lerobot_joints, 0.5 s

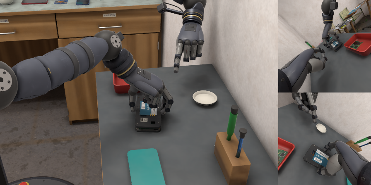R joints 25 25 -64 95 0 -67 67, 477 -69 904, -1 2 -100, 100 2 -1, 64, tips 14 7 125, 23 85 125, 6 86 126, -10 43 56, -22 42 51. L joints 59 16 -93 27 -30 69 64, 571 100 939, -4 -34 -94, 12 93 -34, 0, tips 32 -78 94, 29 -110 121, 5 -41 64, -10 -38 59, -22 -37 55. Torso joints 920. Base. Camera 509 -868 1489, -6 83 -56, 100 7 -1
{"right_j1.pos": 24.6, "right_j2.pos": 24.7, "right_j3.pos": -64.4, "right_j4.pos": 95.0, "right_j5.pos": 0.0, "right_j6.pos": -66.5, "right_j7.pos": 66.5, "right_grip.pos": 66, "right_thumb_x.pos": 14.4, "right_thumb_y.pos": 7.0, "right_thumb_z.pos": 124.5, "right_index_x.pos": 23.4, "right_index_y.pos": 85.3, "right_index_z.pos": 125.4, "right_middle_x.pos": 6.4, "right_middle_y.pos": 85.9, "right_middle_z.pos": 125.6, "right_ring_x.pos": -9.9, "right_ring_y.pos": 42.9, "right_ring_z.pos": 55.5, "right_little_x.pos": -21.9, "right_little_y.pos": 41.9, "right_little_z.pos": 50.6, "left_j1.pos": 58.8, "left_j2.pos": 16.3, "left_j3.pos": -93.0, "left_j4.pos": 26.7, "left_j5.pos": -30.4, "left_j6.pos": 69.2, "left_j7.pos": 64.4, "left_grip.pos": 0, "left_thumb_x.pos": 32.5, "left_thumb_y.pos": -78.0, "left_thumb_z.pos": 94.4, "left_index_x.pos": 29.1, "left_index_y.pos": -109.9, "left_index_z.pos": 121.1, "left_middle_x.pos": 5.2, "left_middle_y.pos": -40.5, "left_middle_z.pos": 63.8, "left_ring_x.pos": -9.8, "left_ring_y.pos": -37.7, "left_ring_z.pos": 58.8, "left_little_x.pos": -22.1, "left_little_y.pos": -37.3, "left_little_z.pos": 54.9, "t1.pos": 919.9, "forward.pos": 0.0, "left.pos": 0.0, "turn_left.pos": 0.0}

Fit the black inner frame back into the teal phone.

{"right_j1.pos": 24.2, "right_j2.pos": 24.3, "right_j3.pos": -64.4, "right_j4.pos": 94.2, "right_j5.pos": -1.2, "right_j6.pos": -65.8, "right_j7.pos": 67.2, "right_grip.pos": 51, "right_thumb_x.pos": 15.4, "right_thumb_y.pos": 19.0, "right_thumb_z.pos": 124.1, "right_index_x.pos": 23.5, "right_index_y.pos": 79.4, "right_index_z.pos": 125.2, "right_middle_x.pos": 6.2, "right_middle_y.pos": 79.9, "right_middle_z.pos": 125.1, "right_ring_x.pos": -10.1, "right_ring_y.pos": 42.7, "right_ring_z.pos": 55.7, "right_little_x.pos": -21.2, "right_little_y.pos": 41.2, "right_little_z.pos": 51.3, "left_j1.pos": 58.8, "left_j2.pos": 16.3, "left_j3.pos": -93.0, "left_j4.pos": 26.7, "left_j5.pos": -30.4, "left_j6.pos": 69.2, "left_j7.pos": 64.4, "left_grip.pos": 0, "left_thumb_x.pos": 32.4, "left_thumb_y.pos": -77.9, "left_thumb_z.pos": 94.5, "left_index_x.pos": 28.6, "left_index_y.pos": -109.2, "left_index_z.pos": 121.0, "left_middle_x.pos": 5.2, "left_middle_y.pos": -40.5, "left_middle_z.pos": 63.7, "left_ring_x.pos": -9.9, "left_ring_y.pos": -37.7, "left_ring_z.pos": 59.6, "left_little_x.pos": -22.0, "left_little_y.pos": -37.4, "left_little_z.pos": 54.9, "t1.pos": 919.9, "forward.pos": 0.2, "left.pos": -0.1, "turn_left.pos": 0.0}
